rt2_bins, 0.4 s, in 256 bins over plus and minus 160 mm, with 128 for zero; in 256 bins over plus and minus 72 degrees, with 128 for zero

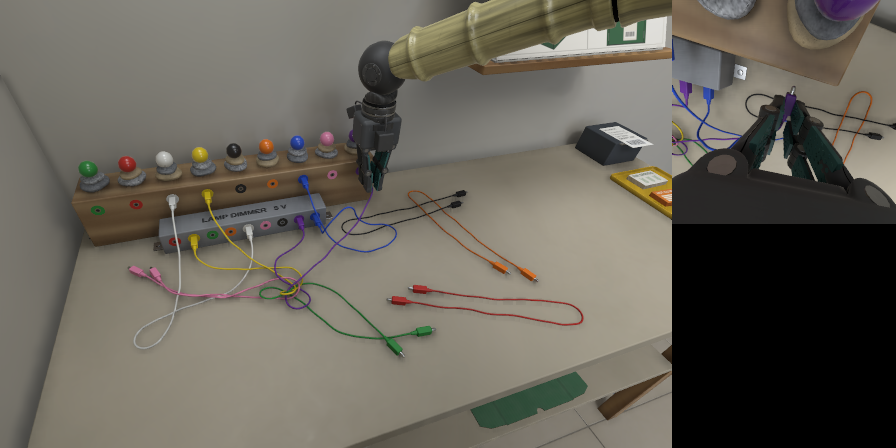R 746 -612 903, 0 0 -100, -50 -86 0, 11. Base. Camera 371 -55 1351, 48 -58 -66, -75 -66 4

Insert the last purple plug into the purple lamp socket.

0 140 123 127 128 128 128 255 128 128 128
